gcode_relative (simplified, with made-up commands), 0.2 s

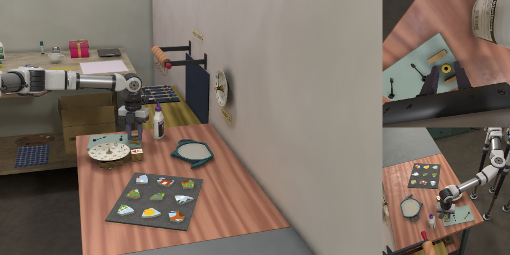R 745 377 22, 0 -2 -100, 88 -47 1, 32. Base. Camera 549 -1207 744, 24 89 -39, 97 -26 1

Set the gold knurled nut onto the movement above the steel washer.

G91 G1 X0.0 Y-0.1 Z0.6 A0.0 B0.0 C0.0 S15.0
